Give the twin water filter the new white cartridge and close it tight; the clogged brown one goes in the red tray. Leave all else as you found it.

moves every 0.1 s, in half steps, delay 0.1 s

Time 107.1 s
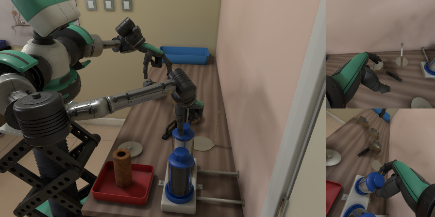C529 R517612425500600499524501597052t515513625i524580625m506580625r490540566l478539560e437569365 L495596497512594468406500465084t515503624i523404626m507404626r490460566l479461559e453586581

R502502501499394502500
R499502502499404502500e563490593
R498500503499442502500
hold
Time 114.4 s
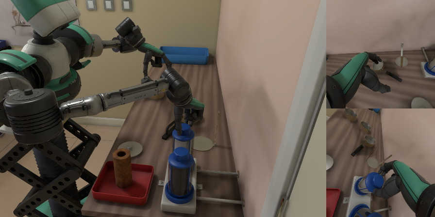C529 R517613425500600499542501591051t515514624i524579625m506580625r490540566l479539560e434567363 L495596497512594468406500465084t515503624i523404626m507404626r490460566l479461559e453586581

R500502503502394501500e573516573
R499504502499394502500
R499502502497404500500
R499500502499442502500
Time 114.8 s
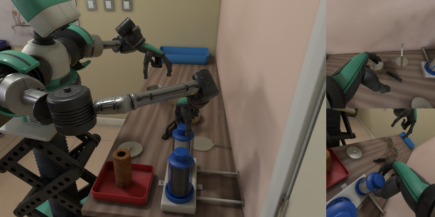C529 R517613426500600501466499594051t515514624i524579625m506580625r490540566l479539560e448571377 L495596497512594468406500465084t515503624i523404626m507404626r490460566l479461559e453586580

hold
R498498496498498499500
R498498499498500499500
hold
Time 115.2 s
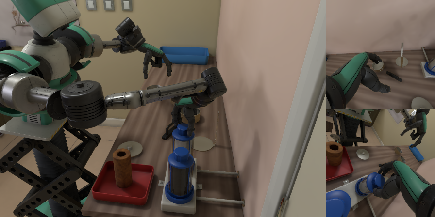C529 R517613425500600501451499587051t515514624i524579625m506580625r490540566l479539560e453572385 L495596497512594468406500465084t515503624i523404626m507404626r490460566l479461559e453586580

R502500501t500503500i500497500m500496500
R502500501498504499500t500505500i500495500m500495500
R500500500500508500500t500505500i500495500m500495500
R498498499500510500500t500504500i500495500m500495500e494492491
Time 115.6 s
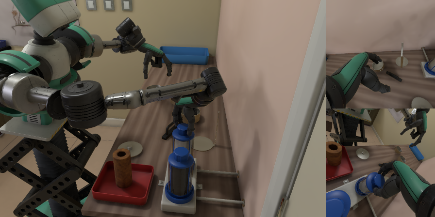C529 R517613426500600500453500588044t515517624i524576625m506576625r490540566l479539560e453572385 L495596497512594468406500465084t515503624i523404626m507404626r490460566l479461559e453586580

R500498497500510500500t500504500i500495500m500495500
R500498500500510500500t500504500i500495500m500495500
R500502500500510500500t500504500i499500500m500499499
R501500498500508500500t501509498i499496499m500495498r500500499
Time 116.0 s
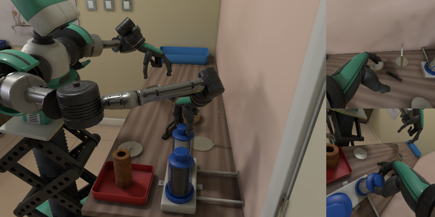C529 R517613426500600500459500591038t515520625i524572626m506572626r490540566l479539560e452571383 L495596497512594468406500465084t515503624i523404626m507404626r490460566l479461559e453586581

R501500498500518500500t503526493i498487497m500487496r500500497l500500498
R503500500500552500500t505540485i498478494m499479492
R501500498500586497500t505542483i497477493m499478491r500500497l501500497e441490423
R501500498500602497500t504543482i497476493m499477491r500500497
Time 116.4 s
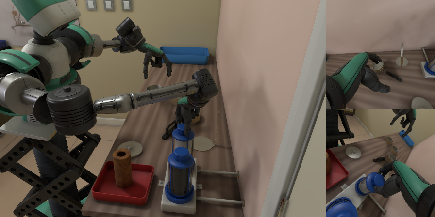C529 R517613426499600499486501599034t516523624i525572625m506571625r490540564l479539558e448571377 L495596497512594468406500465084t515503624i523404626m507404626r490460566l479461559e453586581

R501498498501602498500i497476492r500500497l501501498
R503498500501598498500t504542481m500478491r500500497l500500498
R502498501501596498500r500500497l500500498e454466468
R502496501502592497500
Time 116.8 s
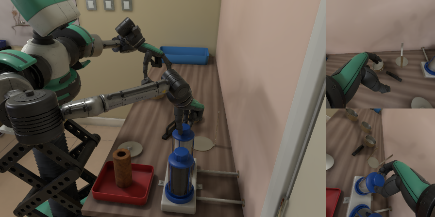C529 R517613426499600499557501582033t516523624i525571625m506571625r490540560l479540555e435567363 L495596497512594468406500465084t515503624i523404626m507404626r490460566l479461559e453586581

R500496503501590498500t504543481i496477493r500501497l500501498
R500496503501592498500e495462506
R502496504501592498500
R502496504500596500500r499501499l500501498e529464535
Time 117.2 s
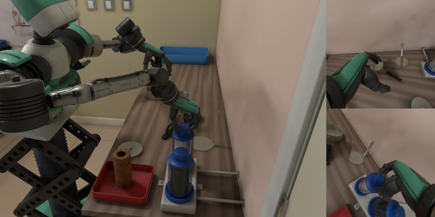C529 R517614426500600500596500527033t514522624i525571625m507571625r490541557l479540553e430559362 L495596497512594468406500465084t515503624i523404626m507404626r490460566l479461559e453586581

R503496502500600500500
R503496502498604499500e550466560
R503496502498604499500t508543481r500502499
R504496501498606499500e558482579
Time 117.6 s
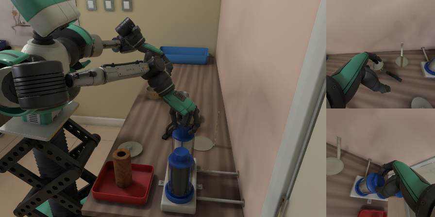C529 R517614426500600501589500454033t512522624i525570625m507571625r490542556l478541551e438553371 L495596497512594468406500465084t515503624i523404626m507404626r490460566l479461559e453586581

R504496501500606500500
R503496502499606502500e552500584
R503496502499604502500
R502496501497604500500t510544481e538502586
